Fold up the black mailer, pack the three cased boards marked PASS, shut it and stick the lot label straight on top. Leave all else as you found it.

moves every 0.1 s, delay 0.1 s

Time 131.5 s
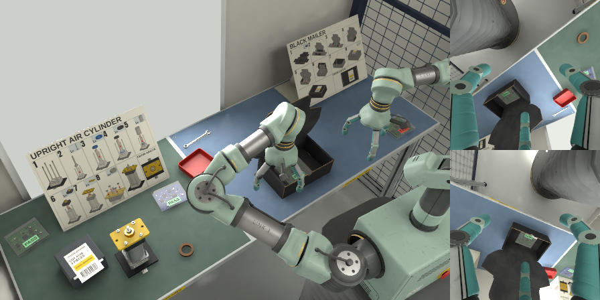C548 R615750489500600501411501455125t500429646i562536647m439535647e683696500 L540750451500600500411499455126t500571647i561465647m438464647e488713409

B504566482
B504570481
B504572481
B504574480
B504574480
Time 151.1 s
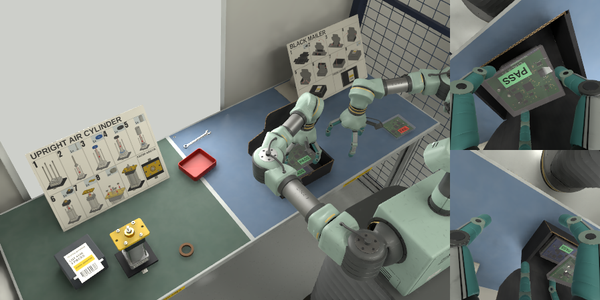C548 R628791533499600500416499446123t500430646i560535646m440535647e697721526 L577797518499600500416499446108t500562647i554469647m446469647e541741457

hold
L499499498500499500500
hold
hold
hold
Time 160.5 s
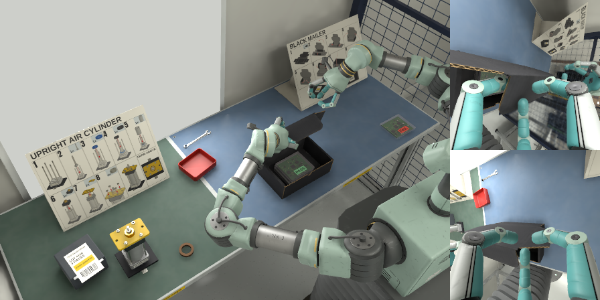C548 R593764556449586499586551498025t500479632i518511633m482510633e687719527 L558769517542560568473437573028t500522633i521490634m484485632e508755414

L491484508474473464500i495502496
L492487507476476468500i494502495m500499502
L493489507477476469500i494502495m499500502
L492490508473472466500i494502495
L491492506470469463500i494502496m500499501
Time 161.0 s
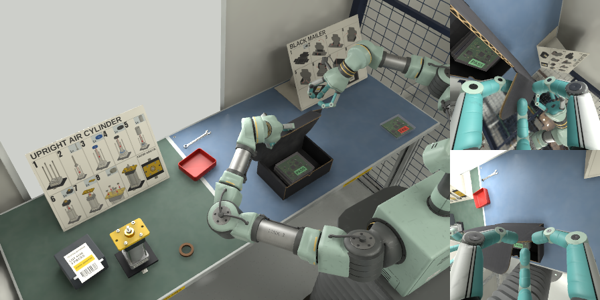C548 R593764556449586499586551498025t500479632i518511633m482510633e687719527 L555765520547562563432480571027t500522633i519490632m484485633e510754419

L488490495475475470500m500499501
L484486482m499500500
L481483471493494492500i498501499m498503500
L479482467497498497500i499501500m498504499
L485487474i500500501m499504499
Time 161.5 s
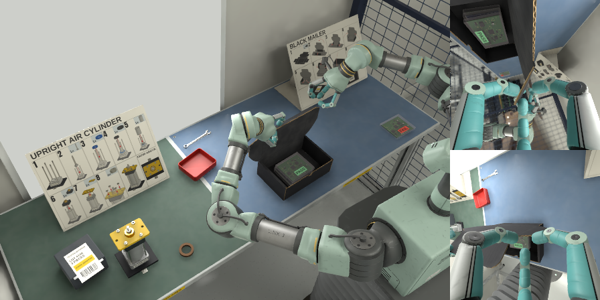C548 R593764556449586499586551498025t500479632i518511633m482510633e687719527 L548759513550562560417514555024t500521633i514491630m482488633e508752416

Li502499502
Li504498503
hold
hold
hold
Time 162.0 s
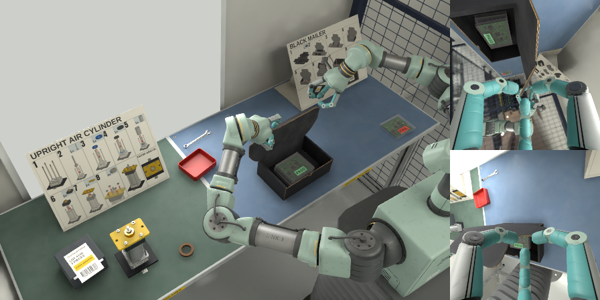C548 R593764556449586499586551498025t500479632i518511633m482510633e687719527 L547759511551563559418515555026t500521633i518489633m482489633e507751413

L497501500506510513500
L493504502511519526500
L489506505515528538500
L488507506516532542500
L487507506515535543500
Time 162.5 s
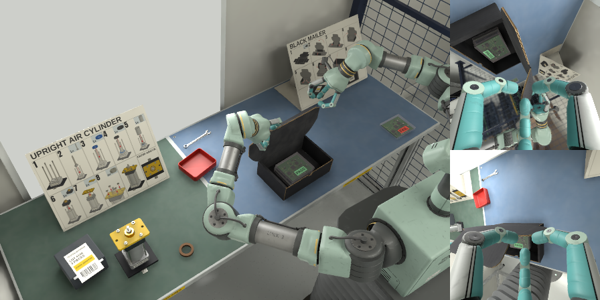C548 R593764556449586499586551498025t500479632i518511633m482510633e687719527 L544761512543570557433483572026t500521633i518489633m482489633e507746414

L488507506514537543500
L488507505512538543500
L488507505510539542500
L487507505508540541500
L488507505507539539500
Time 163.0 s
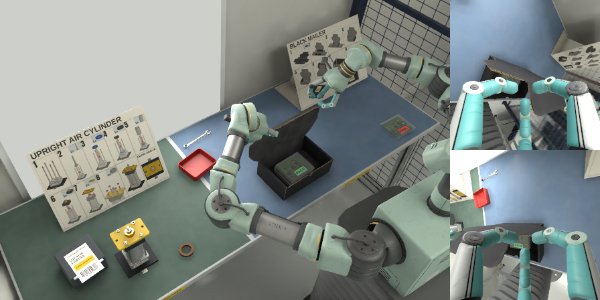C548 R593764556449586499586551498025t500479632i518511633m482510633e687719527 L538765515526582550502448585026t500521633i518489633m482490633e508737418

L491505504504529529500
hold
L498500500501507507500
hold
hold
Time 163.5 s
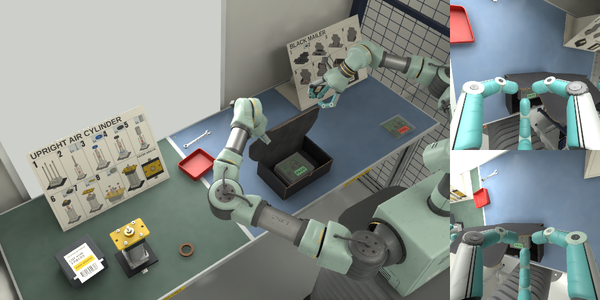C548 R593764556449586499586551498025t500479632i518511633m482510633e687719527 L536766516519586548530448580026t500521633i518489633m482490633e509733420

hold
R500508492505497503500 L503507495503500502500
R500518487508494506500 L505515491505500504500
R499529486508494506500 L506524489506500504500
R499535490 L505527490505500504500
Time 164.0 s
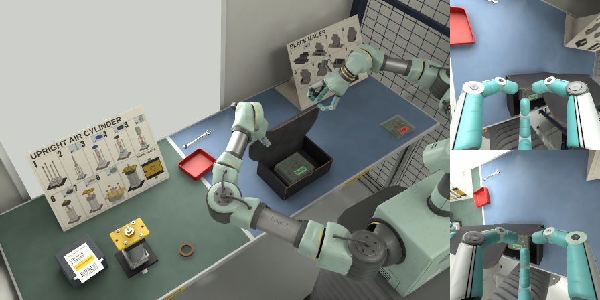C548 R593768554445584502584554504026t500479632i518511633m482510633e691722527 L536770514517584551531446578026t500521633i518489633m482490633e508736418

R499536496 L503530494
R499535500499502501500 L501531498501498500500
R499526501491512501500 L499524500498487492500
R499521501482525501500e493511502 L499520501495475483500
R499513502473538501500i501502502 L499518501492462473500t500499501i502495506
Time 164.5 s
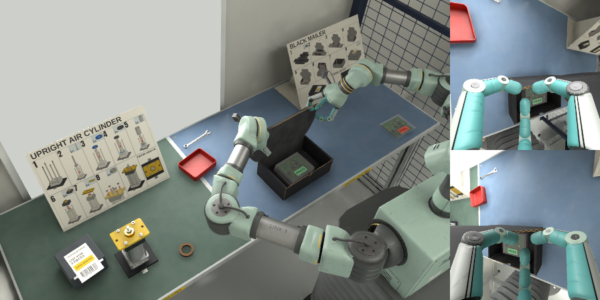C548 R593779553443582503582557495025t500479632i518510632m482510633e692729528 L536776513514582556522443579025t500522632i518498627m482490633e507741415

R500507504467546501500t500499501 L499518499489454467500t500499501i501490506m501501500
R502502502462548499500 L500517497485452462500t500497500i496491504m505503497
R503500499459546498500 L503517495482453460500t500495499i493492502m509505495
R504500493460543498500 L507509496485456461500t500501502i503495504m499499501
R505500486463541500500i500499499 L512500492488458464500i503496503m496498502
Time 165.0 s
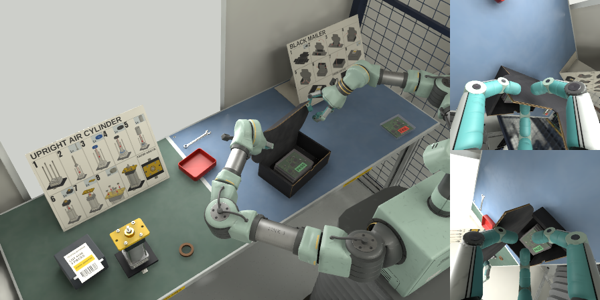C548 R593781554445583497559536427026t500479633i518511633m482510633e691731528 L536781513521583551450464579018t500518631i516494630m486491631e507748416

R504500481466540501500 L517500490491460467500i503494504
R502500479468539502500 L520501491492461469500i502494502m497500501
R498501479468538502500 L521502495492462470500i501494502
R496502480468537502500 L520502499491463469500i501493501m499503499
R492502482468536501500 L519502503490463469500m500505499
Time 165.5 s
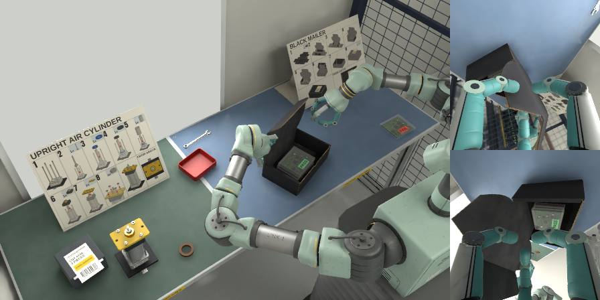C548 R593782546439579491512498401026t500478633i518510632m482510633e695734528 L543782510528579554410502543029t500521633i519491633m480485634e508756413

R491503484468535500500 L517502504491465470500i500494501
R493501488477526501500 L513502503494474478500m501506498
R497501491488515502500 L509502500499484488500i500495501m502507498
R504503490502505508500e515507498 L508503494507494498500
R509506487512499514500e529513495 L511506488516501506500m503508497
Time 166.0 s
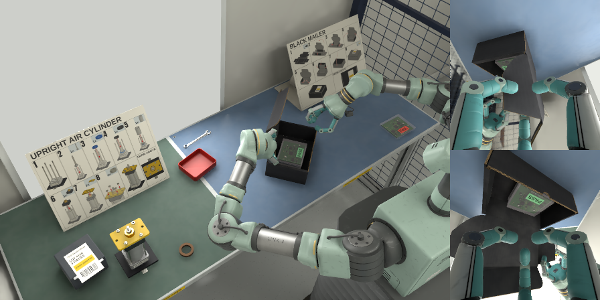C548 R591783542433574491482472406026t500478633i518510632m482510633e697737527 L548783511530574560405528513029t500521633i518490632m479487634e510763413

R513510482520495520500e542524491 L513511482525505513500m504507497
R515513478526493525500e547533487 L515515479532507517500
R515516477530492526500 L516519477535507520500m507506496
R514518477531492527500 L516520478535507521500
R513520478530492525500 L515522480534507522500i501496503m508504496
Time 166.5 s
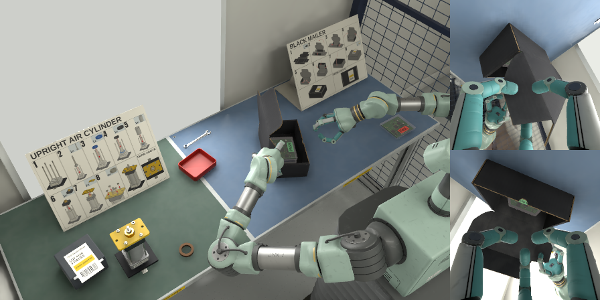C548 R595789535414550507494503400026t500478633i518510632m482510633e714748523 L553788505522550584404498526028t500521633i518489632m478491634e511777396

R511520480529492524500 L514521482531508521500m508504496
R509518483526493520500 L512520485528507519500m509503495e525544459
R507516487522495517500 L509518488523505516500e526540467
R505511492515497511500 L506514492516503511500i503495504m509502495e522531478
R503506496510498506500t500499500i502501501m498501500 Lm509502495e514519488
